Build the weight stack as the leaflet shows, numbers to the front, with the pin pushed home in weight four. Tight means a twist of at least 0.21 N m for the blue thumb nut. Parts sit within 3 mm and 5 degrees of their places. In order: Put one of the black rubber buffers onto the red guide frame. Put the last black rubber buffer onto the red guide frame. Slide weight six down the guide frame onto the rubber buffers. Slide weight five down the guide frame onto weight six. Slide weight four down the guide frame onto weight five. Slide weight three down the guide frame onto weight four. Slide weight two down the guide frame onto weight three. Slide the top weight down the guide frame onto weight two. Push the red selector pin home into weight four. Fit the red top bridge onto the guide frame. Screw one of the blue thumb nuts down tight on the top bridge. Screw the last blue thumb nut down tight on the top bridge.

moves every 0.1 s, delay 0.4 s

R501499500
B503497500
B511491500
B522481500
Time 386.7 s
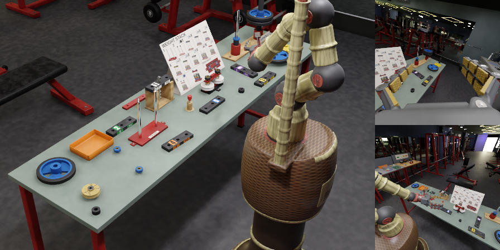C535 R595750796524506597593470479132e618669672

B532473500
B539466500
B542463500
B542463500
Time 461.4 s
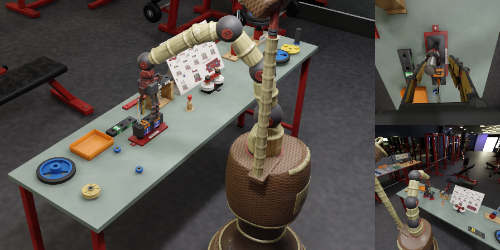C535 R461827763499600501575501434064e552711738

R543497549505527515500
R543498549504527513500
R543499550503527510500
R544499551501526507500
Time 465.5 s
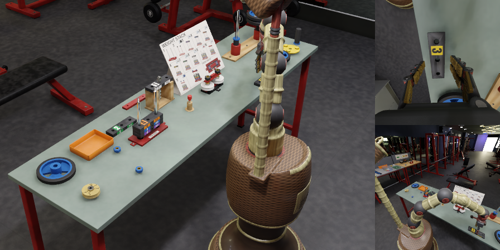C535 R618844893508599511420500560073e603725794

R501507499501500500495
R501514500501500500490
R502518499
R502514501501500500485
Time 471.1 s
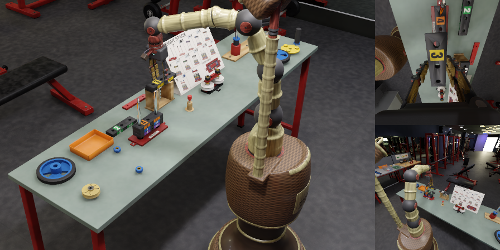C535 R469789768508599512420499560049e563706734

hold
hold
hold
hold
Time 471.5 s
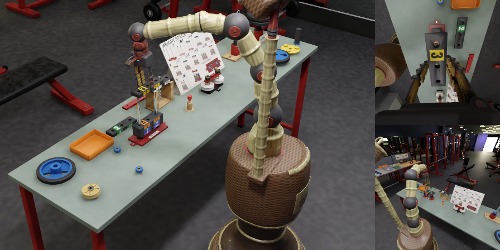C535 R457793759507599512420499560049e555708733

hold
hold
R502495501
R503495502
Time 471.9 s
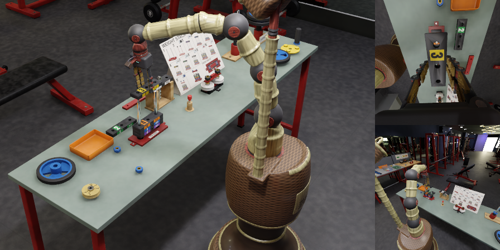C535 R457793759507599511420499560049e555708733

hold
hold
hold
hold
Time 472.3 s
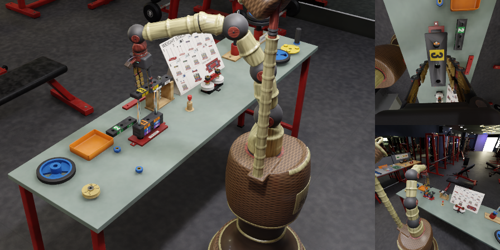C535 R457793759507599512420499560049e555708733

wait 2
R502502500
R502510499499500499500
R502515499
R501516500500500500500
R502517501
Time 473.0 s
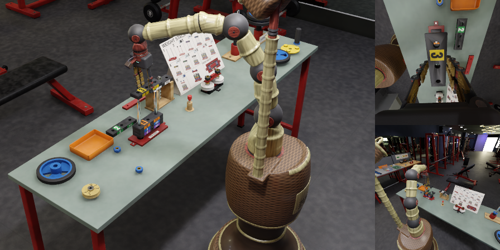C535 R457793759507599512420498560049e555708733

R502520500
R502528500
R502539500
R502544500
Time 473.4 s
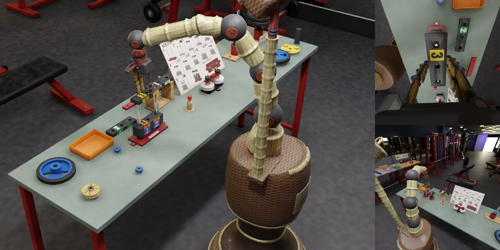C535 R457802759507599511420499560049e553710734

R502543500
R502533500
R502523500
R501513500
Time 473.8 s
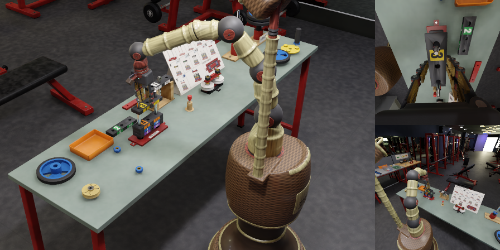C535 R457819759507599511420499560049e549713734

R502509500
R502502500
hold
Re492500502
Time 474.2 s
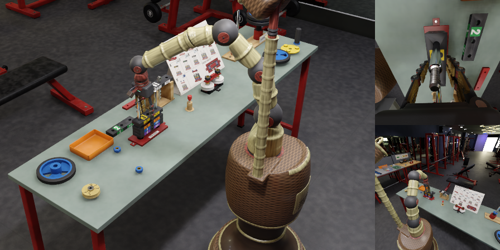C535 R457832759507599511420499560049e545716735

hold
hold
R501500500500500500514
hold
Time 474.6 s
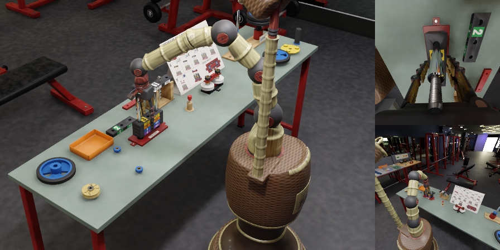C535 R457833759507599511420499560049e544716735

hold
hold
R502499500
hold
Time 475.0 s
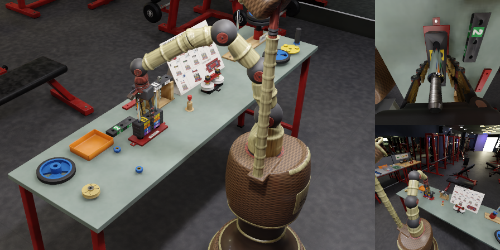C535 R457833759507599511420499560049e544716735

R502496500
R499487500500497500500
R496477500500492500500
R491476502500482500500
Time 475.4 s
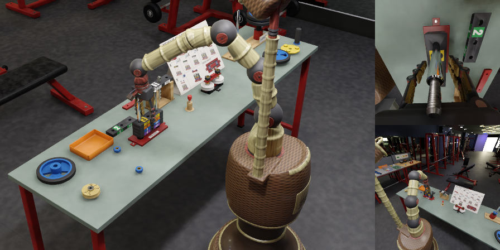C535 R457833759507599511420499560063e544716735

R487483505500473500503
R484492508500468500500
R485497509501466500504
R485500509501466500500
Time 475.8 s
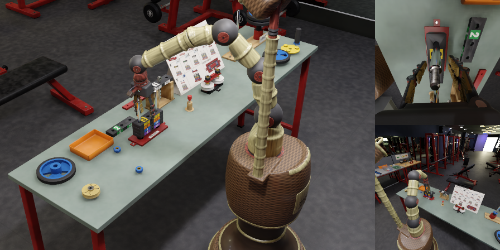C535 R455827759506599512413499549063e545714735

R486501509501466500500
R486503509500465501500
R486504509500465501500
R485503509501465505500
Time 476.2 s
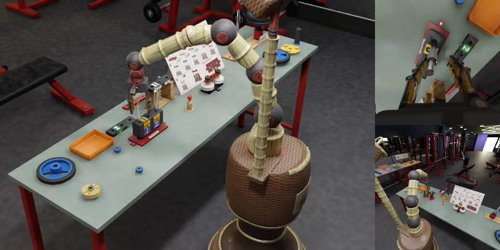C535 R448825762500599515400500504067e543715735

R484502509502465509503
R486502509503465509500
R487503508504466505504
R487505508504466501500
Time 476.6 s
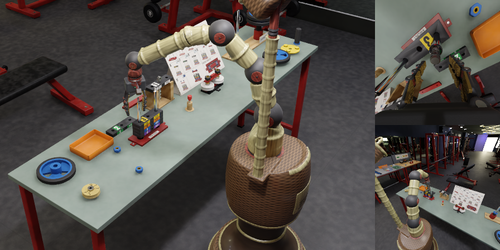C535 R441827766491599513411498455067e542717737

R487505507504466497500
R489506507502466494500
R490506507500466493500
R491506506499466495500
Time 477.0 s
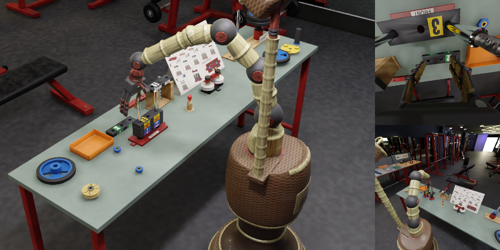C535 R435829769478597510443496418071e542717739

R491507505500465499500
R493508505504465505500
R494509505507466509503
R495509503509467509500
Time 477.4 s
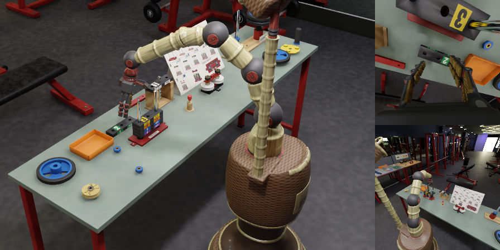C535 R430833772484599502488500401071e534722744

R495511503509467506500
R497513502505467500500
R499513502501468495500
R500511501496474491500
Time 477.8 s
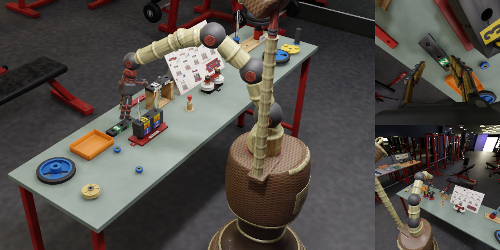C535 R427837774475597501536510407071e534724745

R502507500493481490500
R502503499494490493500
hold
hold
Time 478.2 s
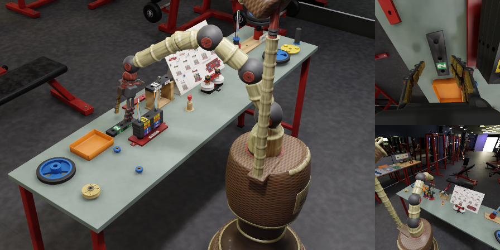C535 R425843774482598493573509432074e528729749

hold
hold
hold
hold
